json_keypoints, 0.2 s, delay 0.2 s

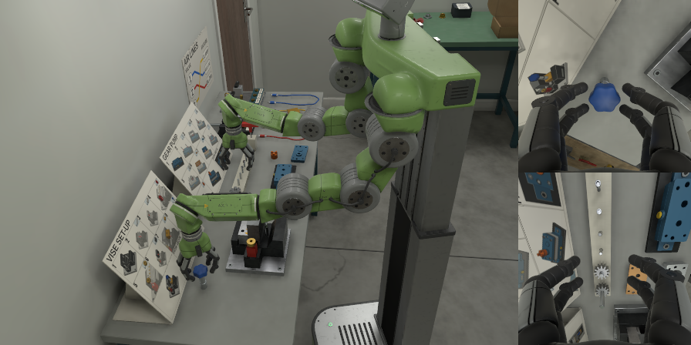R 463 -381 131, 0 1 -100, -97 25 1, 69, tips 19 -43 147, 18 43 147, -18 43 147, -18 -43 146. L 615 99 83, -1 0 -100, -94 -35 1, 49, tips 19 33 147, 18 -32 147, -18 -32 147, -18 32 147. Base. Camera 448 1146 1196, -3 -81 -59, -99 9 -7
{"right": {"points": [463.2, -381.4, 251.1, 506.0, -391.9, 130.9, 419.4, -369.6, 131.4], "thumb": [18.5, -42.7, 146.8], "index": [18.4, 42.8, 146.9], "middle": [-18.4, 43.1, 147.0], "ring": [-18.4, -42.9, 146.5]}, "left": {"points": [615.8, 98.9, 202.9, 582.8, 86.7, 83.1, 647.4, 110.7, 82.7], "thumb": [18.6, 32.6, 146.6], "index": [18.4, -32.3, 146.5], "middle": [-18.4, -32.2, 146.7], "ring": [-18.4, 31.9, 146.6]}, "base": [0.0, 0.0, 0.000]}

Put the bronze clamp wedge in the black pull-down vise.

{"right": {"points": [463.1, -381.3, 251.2, 506.2, -391.9, 131.0, 419.0, -369.4, 131.4], "thumb": [18.5, -42.5, 146.8], "index": [18.4, 43.1, 146.9], "middle": [-18.4, 43.4, 147.0], "ring": [-18.4, -43.3, 146.5]}, "left": {"points": [615.8, 98.9, 201.1, 583.9, 87.1, 81.3, 646.5, 110.3, 81.0], "thumb": [18.6, 29.7, 146.6], "index": [18.4, -30.0, 146.5], "middle": [-18.4, -29.4, 146.7], "ring": [-18.4, 29.4, 146.5]}}
